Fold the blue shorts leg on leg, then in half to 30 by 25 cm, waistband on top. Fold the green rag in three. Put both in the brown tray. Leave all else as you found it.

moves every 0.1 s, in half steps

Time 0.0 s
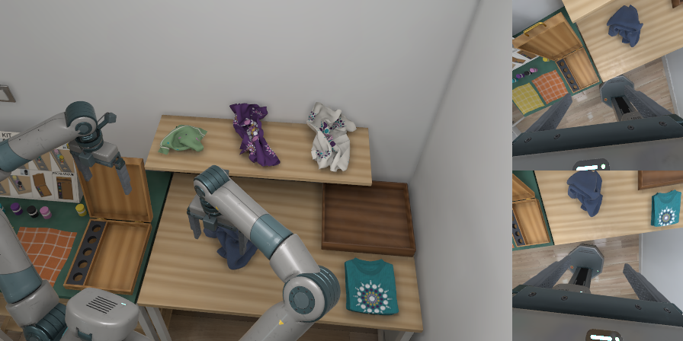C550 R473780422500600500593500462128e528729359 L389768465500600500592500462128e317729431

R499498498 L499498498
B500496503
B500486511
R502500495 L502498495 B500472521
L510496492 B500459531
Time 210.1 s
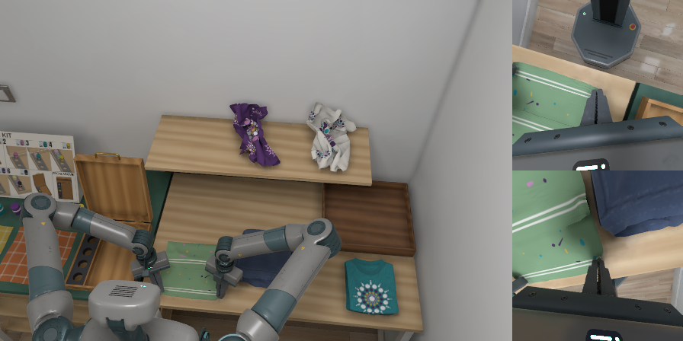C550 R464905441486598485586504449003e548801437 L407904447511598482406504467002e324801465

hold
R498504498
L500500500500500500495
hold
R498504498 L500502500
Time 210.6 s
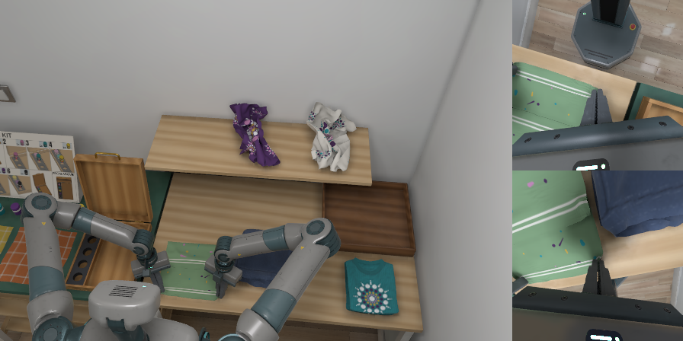C550 R463904441487598485586504448003e547801438 L408904447511598481405504468001e325801465

hold
hold
R498504498
hold
L500500500
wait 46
R498496500498506502500 L500494500500494500500
R500488502498514502500 L500486502500486500500
R500476504498526502500 L501474506500474500500e491480493
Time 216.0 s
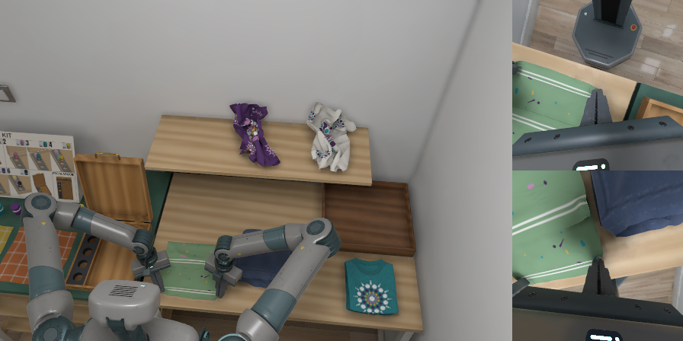C550 R463904442486598484584504446003e548801437 L408904447511598482407504465001e324801465

R501466508498534500500 L501464508498466500500
R501462510498538500500 L501460508498462500500
R501462512498540500500e515476484 L501462510498460500500
R501464514498540500500 L501464514498460500500
R502466516498542500500 L502468516498460500500
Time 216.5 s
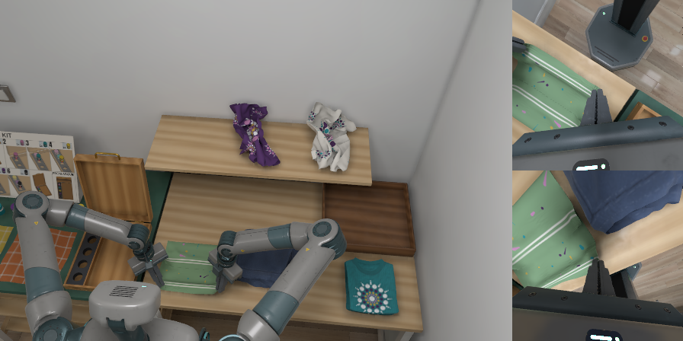C550 R463897444481597487567503425003e551797434 L408897450516598484419503441001e320796462

R502468518498542500500 L502468518498460500500
R502470520498540500500 L502470518498460500500
R502472522498540500500 L502472522498458500500
R502472524500540500500 L503472526498458500500e487480491
R503474526500540500500 L503474528498458500500
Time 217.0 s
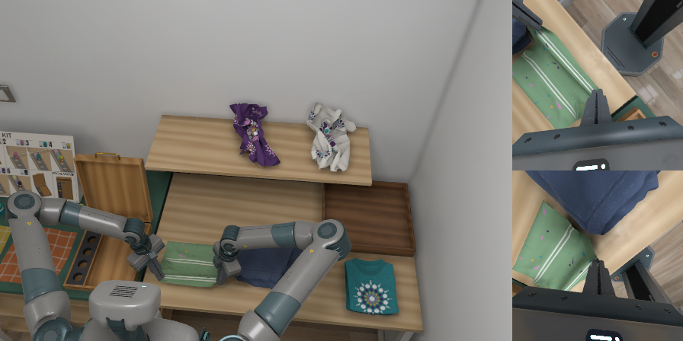C550 R464891449478597492541502409003e554794431 L409890454520597488440502420001e317792460

R505476528498540500500e507486491 L501476528498460500500
R505480528496540502500e501488494 L501480526498460500500
R505482530496542502500 L501482528496460500500
R503482532496540502500 L501482532496460498500
R505482534496540500500 L501482534494460499500
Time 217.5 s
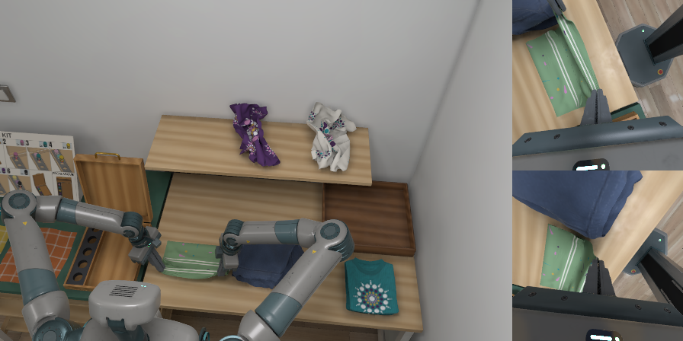C550 R464887455475597497513500401003e555791429 L409886461523597492466500406001e315789458

R506484536494540501500 L502484536494460499500
R504486536494540501500 L502486536494460501500
R504488536494540503500 L504488538494460501500
R504492536494540503500 L504490536494460499500e502494500
R505494534492540505500 L504494536492460497500
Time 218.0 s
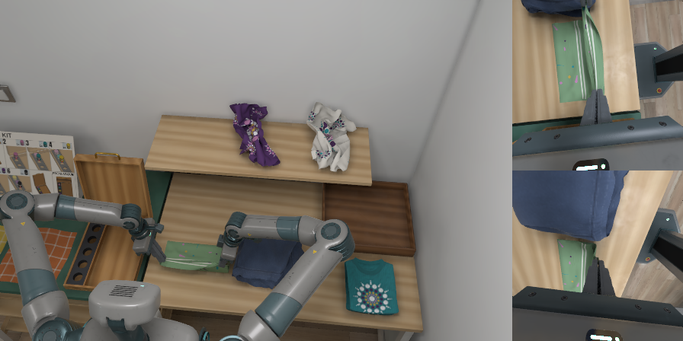C550 R465884463473596500483495402003e556790428 L410883469526596494495495400001e314789458

R503498532489538507500 L503498532489462495500
R503500532487538507500e500508502 L501502532485462495500
R503504532487538509500e496508504 L503504532485462495500
R503506532487538509500e498512504 L503506532485462493500
R503508532487536509500 L503506530485462493500
